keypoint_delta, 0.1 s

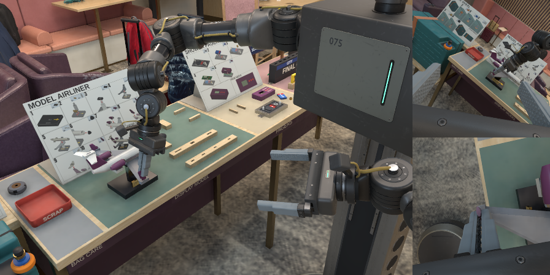R -210 650 890, -20 95 -23, -74 0 67, 4. L 109 441 567, -91 19 38, 31 -30 90, 110. Base. Camera 787, -2 52 86, 100 3 0

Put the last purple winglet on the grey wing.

R500503500496500503503500497 L500500500 B500500500
